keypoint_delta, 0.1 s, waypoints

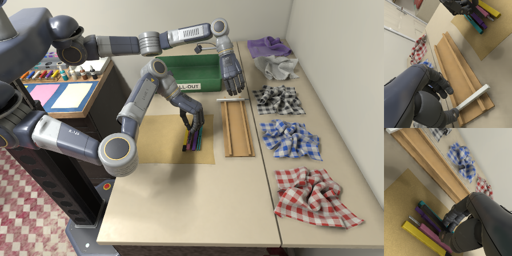R -40 595 618, -2 96 -28, 100 0 -9, 4, tips 15 37 124, 21 56 125, 4 56 125, -12 51 122, -27 52 109. L 123 569 798, 28 96 -1, 2 0 100, 26, tips 15 -26 124, 21 -67 125, 4 -67 125, -13 -68 121, -27 -70 109. Base. Camera 641, -5 70 72, 100 7 0

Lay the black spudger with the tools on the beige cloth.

R500504500504499499495499501t501513495i500491497m500496498r500500500l500500500 L502500501499500495498500504t500500500i500500500m500500500r500500500l500500500 B500500500
